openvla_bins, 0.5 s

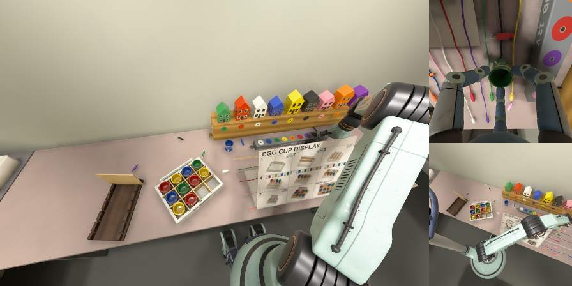R 589 16 764, 0 60 80, 37 -74 55, 44, tips 0 -29 147, 26 15 147, -26 15 147. Base. Camera 685, 0 -60 -80

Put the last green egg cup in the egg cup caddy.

128 128 128 128 128 128 45 128 137 124 117 122 122 138 122 123 128 128 128
